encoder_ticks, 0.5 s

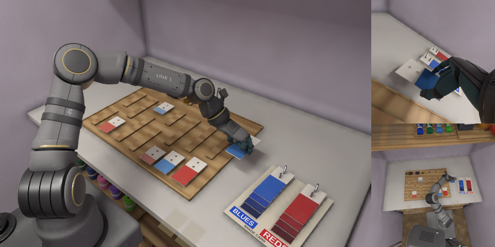R joints -41 47 -63 101 6 37 89, 522 -161 85, 25 -3 -97, -8 -100 1, 33, tips 12 8 104, 13 69 106, 6 38 53. Torso joints 514. Base. Camera -24 -442 651, 58 53 -62, 65 -76 -4
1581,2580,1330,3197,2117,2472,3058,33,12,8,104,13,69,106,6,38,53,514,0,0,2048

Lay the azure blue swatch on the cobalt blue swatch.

1821,2572,1402,3148,2137,2384,2917,18,13,23,103,14,55,104,6,38,53,514,0,0,2048
